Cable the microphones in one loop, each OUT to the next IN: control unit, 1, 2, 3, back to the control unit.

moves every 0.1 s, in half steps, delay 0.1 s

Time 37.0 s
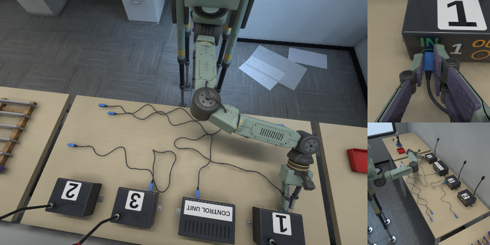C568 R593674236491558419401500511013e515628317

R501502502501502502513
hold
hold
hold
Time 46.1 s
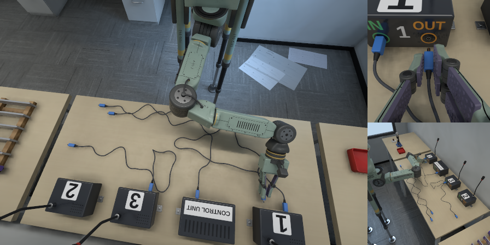C568 R575674245489559420401500514013e496629321

R499500481
R500500486
R498500487
R498500487
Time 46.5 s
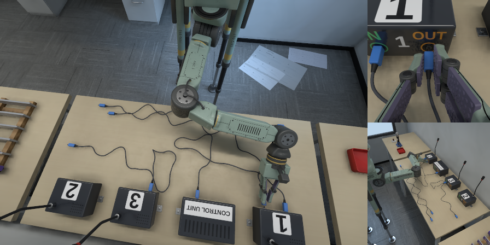C568 R574674241488559420401500515013e497629320

R497500485
R495502482
R494502477497500499500
R492502474494500499500
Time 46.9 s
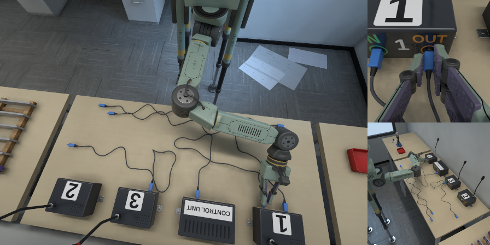C568 R574674240488560421401500515013e498629320

R491504472
R489504474
hold
hold
R496502491
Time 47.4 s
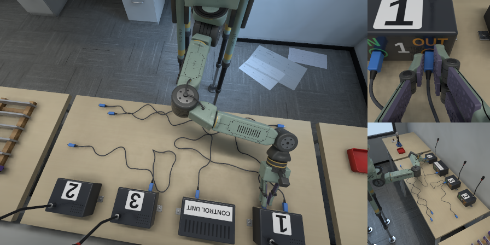C568 R574674239489559420401500514013e497629320

R500502500498500501500
R499500503
hold
hold
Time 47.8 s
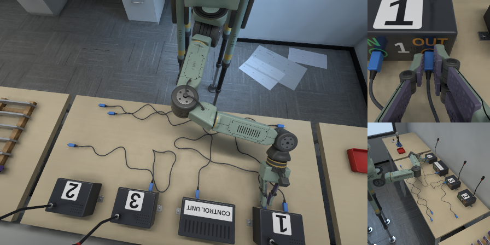C568 R574674239489559420401500514013e497629320

R498500501500502500513
hold
hold
hold
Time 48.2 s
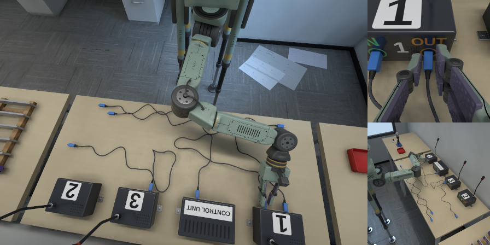C568 R574674239488559420401500515023e497629320

R501496502
R498478511
R490458521
R465450534
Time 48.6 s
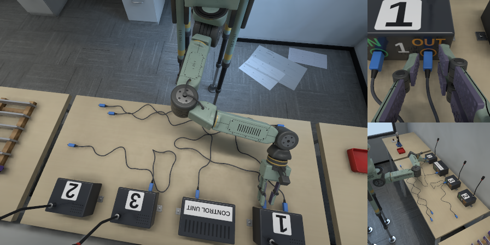C568 R574672240488559420401500515026e497629321

R439456542
R414472548
R399484548e399482551
R390494549
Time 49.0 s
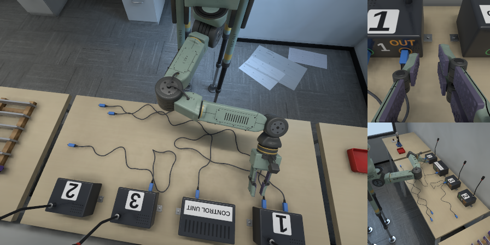C568 R560664249488558420401500514026e484624325

R390498549
R389500547
R389500547
R391500546502510499500e422492581
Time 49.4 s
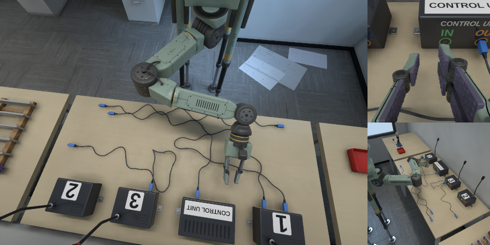C568 R538663260488558420401500514026e463622339

R390500549502520499500
R388500549503530501500
R388500549502534499500
R386500550502538499500
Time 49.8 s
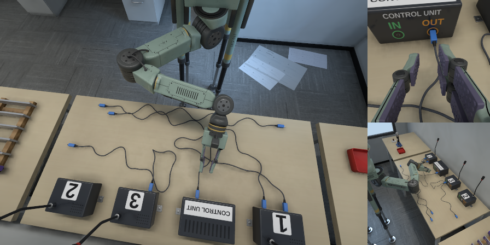C568 R515663270477559423404500528026e449622355

R387500551502540499500e468494556
R390502549503540501500e472490554
R390502552501540502500
R392502555500538500500
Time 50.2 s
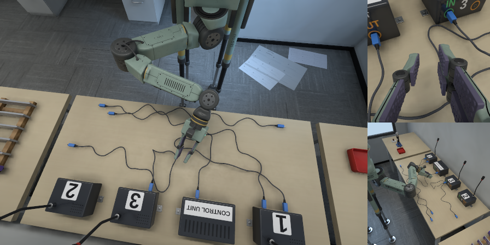C568 R492663280458560432415501553026e442621368

R396504560502538499500e478496559
R398506563502540499500e480464562
R401508568502540499500e488456560
R405510573502538499500e493446563
